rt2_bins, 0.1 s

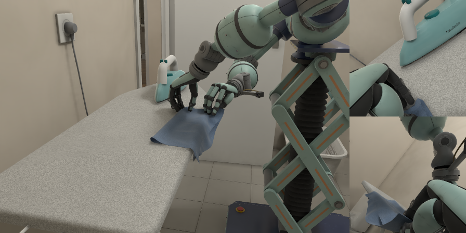R 368 383 892, 34 66 -67, 30 60 74, 0, tips 14 39 125, 21 50 125, 3 48 126, -13 47 122. L 467 360 895, -3 -9 -100, -97 26 0, 18, tips 14 -29 125, 21 -60 126, 5 -63 125, -12 -61 122. Camera 264 1332 1214, 22 -91 -34, -97 -24 0

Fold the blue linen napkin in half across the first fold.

0 128 128 128 128 128 128 255 128 128 128 128 128 128 128 128 128 128 128 128 127 128 128 128 128 128 232 128 127 128 128 130 128 128 129 128 128 129 128
